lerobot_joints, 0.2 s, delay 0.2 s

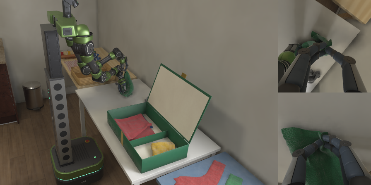R joints -41 27 59 -37 -97 -74, 524 76 18, 0 2 -100, -40 91 2, 0, tips 0 -12 144, 12 2 145, -12 4 146. L joints -4 13 107 -17 -75 -156, 616 217 187, 14 -1 -99, 92 37 13, 0, tips 0 10 144, 12 -3 147, -12 -3 146. Torso joints 678. Base. Camera -358 -1929 1185, 42 78 -47, 89 -45 5
{"right_j1.pos": -40.7, "right_j2.pos": 27.4, "right_j3.pos": 58.6, "right_j4.pos": -37.5, "right_j5.pos": -96.7, "right_j6.pos": -73.8, "right_grip.pos": 0, "right_thumb_x.pos": 0.0, "right_thumb_y.pos": -11.7, "right_thumb_z.pos": 143.8, "right_index_x.pos": 11.5, "right_index_y.pos": 2.3, "right_index_z.pos": 145.5, "right_middle_x.pos": -11.5, "right_middle_y.pos": 3.6, "right_middle_z.pos": 145.6, "left_j1.pos": -3.9, "left_j2.pos": 13.0, "left_j3.pos": 106.7, "left_j4.pos": -16.7, "left_j5.pos": -74.7, "left_j6.pos": -155.8, "left_grip.pos": 0, "left_thumb_x.pos": 0.0, "left_thumb_y.pos": 9.7, "left_thumb_z.pos": 144.2, "left_index_x.pos": 11.5, "left_index_y.pos": -3.1, "left_index_z.pos": 146.6, "left_middle_x.pos": -11.5, "left_middle_y.pos": -3.1, "left_middle_z.pos": 146.1, "t1.pos": 678.1, "forward.pos": 0.0, "left.pos": 0.0, "turn_left.pos": 0.0}

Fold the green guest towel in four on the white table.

{"right_j1.pos": -39.9, "right_j2.pos": 23.2, "right_j3.pos": 68.0, "right_j4.pos": -39.1, "right_j5.pos": -97.0, "right_j6.pos": -80.9, "right_grip.pos": 0, "right_thumb_x.pos": 0.0, "right_thumb_y.pos": 14.8, "right_thumb_z.pos": 128.7, "right_index_x.pos": 11.5, "right_index_y.pos": -18.4, "right_index_z.pos": 133.2, "right_middle_x.pos": -11.5, "right_middle_y.pos": -17.4, "right_middle_z.pos": 133.6, "left_j1.pos": -4.2, "left_j2.pos": 12.9, "left_j3.pos": 108.7, "left_j4.pos": -17.0, "left_j5.pos": -76.4, "left_j6.pos": -156.1, "left_grip.pos": 0, "left_thumb_x.pos": 0.0, "left_thumb_y.pos": -17.8, "left_thumb_z.pos": 127.5, "left_index_x.pos": 11.5, "left_index_y.pos": 21.3, "left_index_z.pos": 132.4, "left_middle_x.pos": -11.5, "left_middle_y.pos": 18.1, "left_middle_z.pos": 133.7, "t1.pos": 677.9, "forward.pos": 0.1, "left.pos": -0.2, "turn_left.pos": 0.0}
